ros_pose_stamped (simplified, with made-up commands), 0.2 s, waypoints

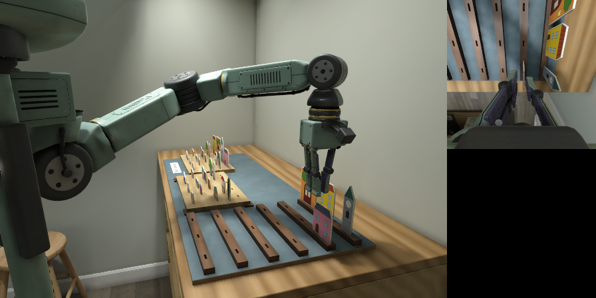R 559 -438 145, 0 0 -100, 71 -71 0, 16. Base. Camera -54 -545 369, 84 49 -23, 50 -87 -1
pose: {position: {x: 0.5585, y: -0.4384, z: 0.1454}, orientation: {x: -0.924, y: -0.383, z: 0.000, w: 0.002}}
gripper: {position: 0.0160}
base: {forward: 0.0000, left: 0.0000, turn_left: 0.000}

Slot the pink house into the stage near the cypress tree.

pose: {position: {x: 0.5529, y: -0.4514, z: 0.1344}, orientation: {x: -0.924, y: -0.383, z: 0.000, w: -0.001}}
